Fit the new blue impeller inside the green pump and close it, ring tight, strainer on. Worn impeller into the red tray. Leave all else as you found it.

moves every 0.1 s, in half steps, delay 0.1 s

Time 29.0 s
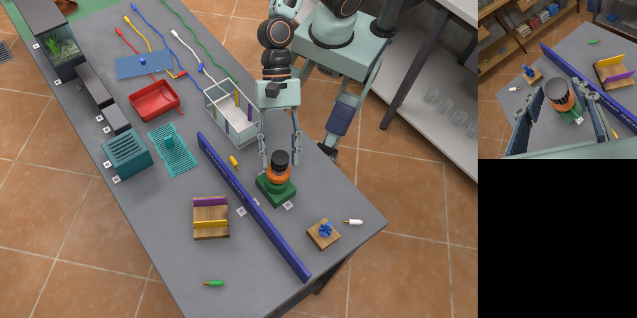C560 R518698365506571430400500492058e545603482

hold
R500500500500500500471
R500500500
hold
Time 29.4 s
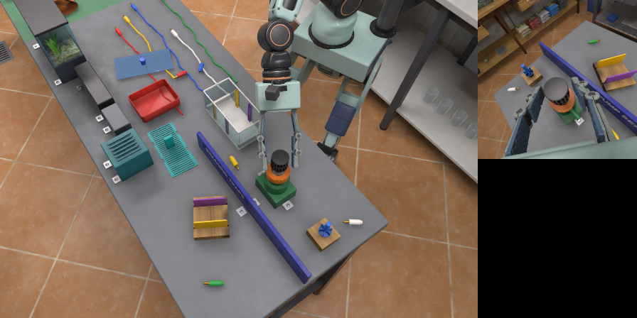C560 R518698365506571429400500492058e545603482

hold
hold
hold
hold
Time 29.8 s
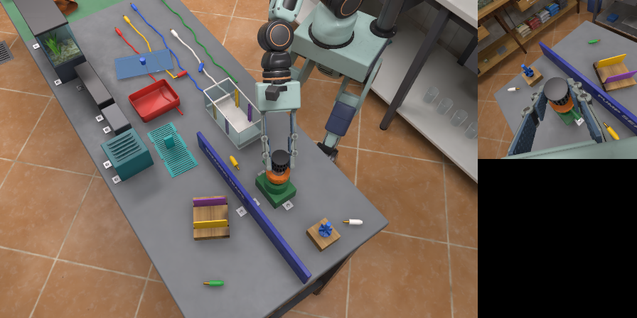C560 R518698365506571429400500492040e545603482

hold
R500480500
R500460500
R501444503
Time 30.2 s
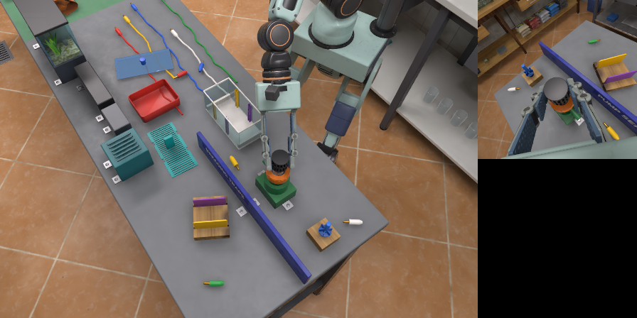C560 R518696365506570429400500492040e548602483

R503444499
R511448496500502500500
R522458495500504500500
R540484494500506500500
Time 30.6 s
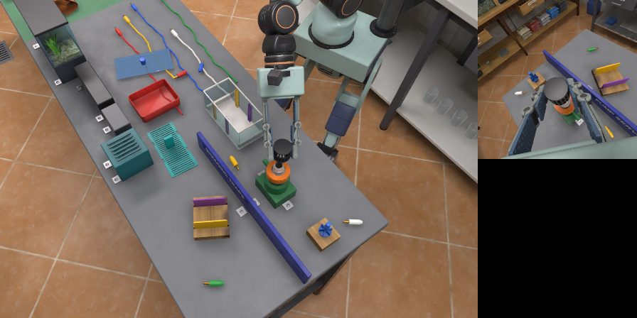C560 R520684365505571430400500493040e554600486

R552512490500508500500
R565544487500508500500
R569566487500510500500
R565580487500512500500
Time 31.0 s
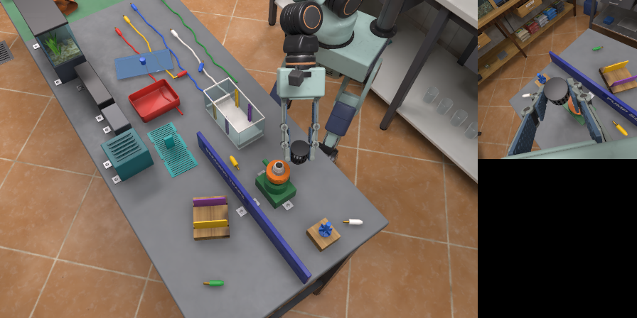C560 R532689362501571429400500499040e557599484

R560586489500512500500
R554592491500510500500
R547594492500510500500
R535596496500512500500e471526432
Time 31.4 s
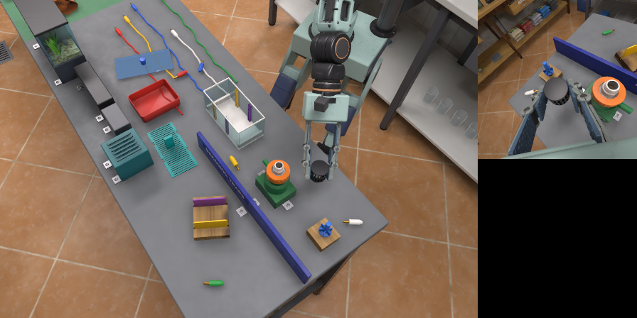C560 R544708360494571429400500508040e552603474

R526594496502510501500e470532430
R516574498500506500500e466532443
R506554501
R502524501
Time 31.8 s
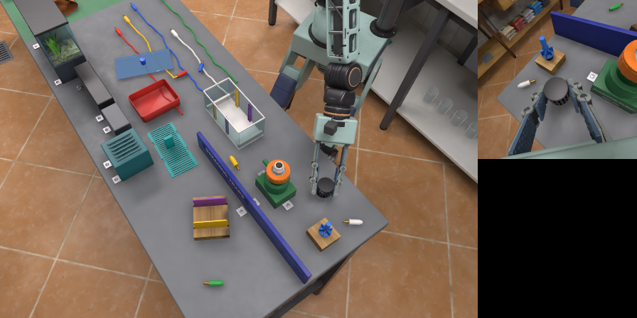C560 R549726359490571430401500514040e545609462

R500508500
hold
hold
R500502500
R500504500
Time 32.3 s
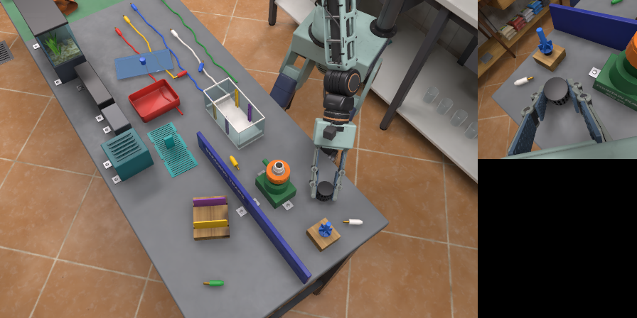C560 R549728359490571430401500514040e545610461

R500508500
R500510500
R500510500
R500508500
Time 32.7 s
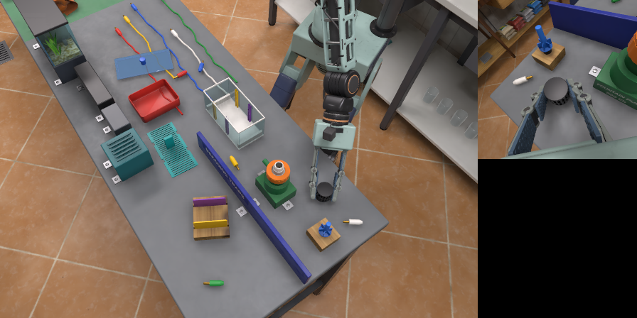C560 R549730359490571430401500514040e543611459

R499508502
R500500500
hold
hold
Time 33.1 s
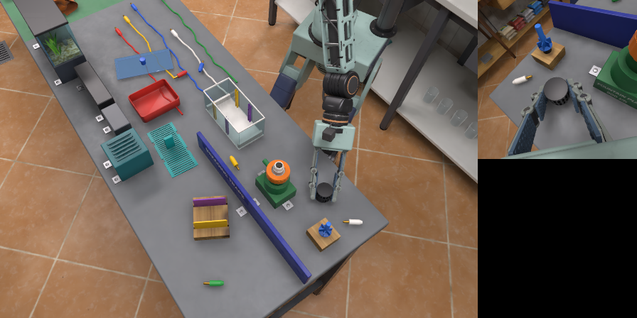C560 R549730359490571430401500514040e543611459

hold
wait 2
R500500500500500500522
hold
hold
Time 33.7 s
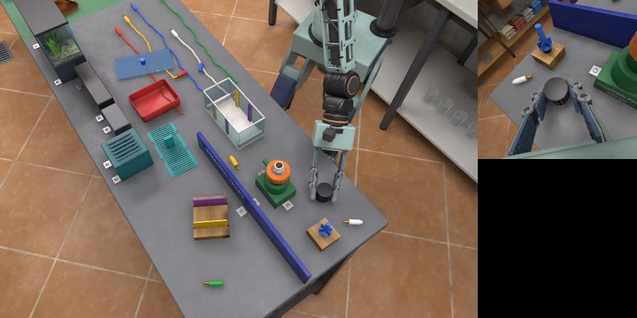C560 R549730359490571430401500514045e543611459

hold
hold
hold
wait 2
R497478501504498502500
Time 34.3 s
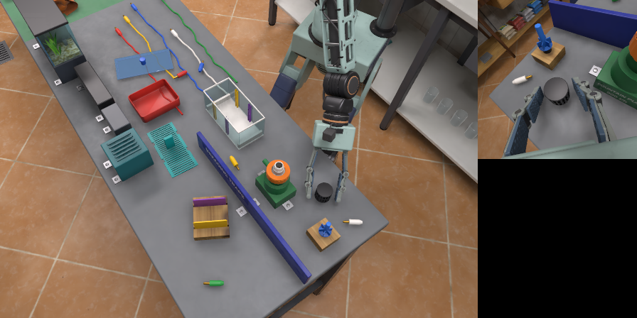C560 R549730359490571430401500514062e543611459

R497458501506496501505
R499456502506494501500
R497468501508492501500
R498474499509492504500
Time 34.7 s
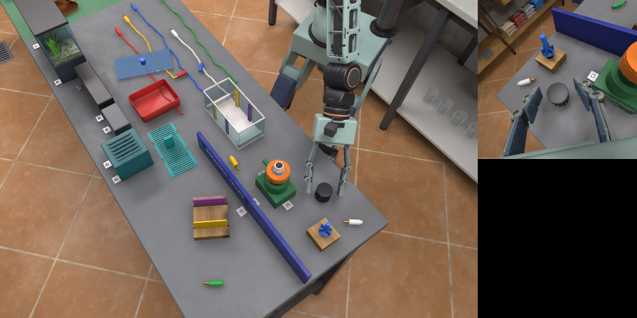C560 R549722359492574433400498510067e552606465

R500472500507492503500
R500470500507492503500
R496466498510490502503
R496454498514484504500e557494510
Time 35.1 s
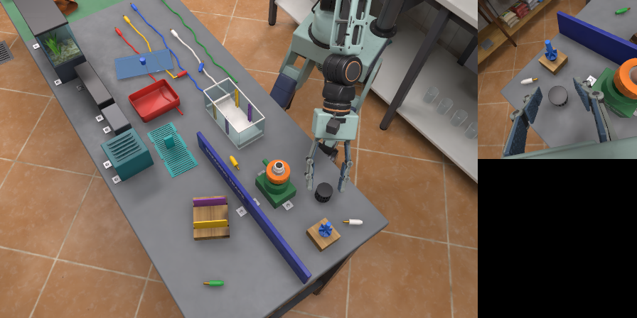C560 R549716359496578438400497502068e566603467

R488444501519480506506e535496511
R481440504525478509500e515498505
R479442504527478508504e504502495
R474442504525478507500e498506486
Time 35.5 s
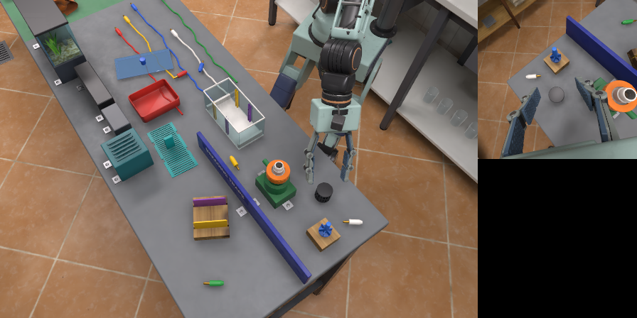C560 R546703360501587451401493485079e570603468

R472444505525476507504e495508478
R463448505525474507500e490512467
R456456506524476506500
R448470508524476506500
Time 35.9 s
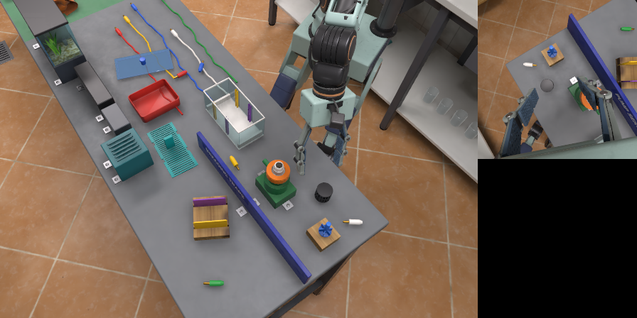C560 R538691361504595468406492466083e568605462

R442482507525476507500
R438502507525476507500
R439518508524474506500
R448534508524476506500
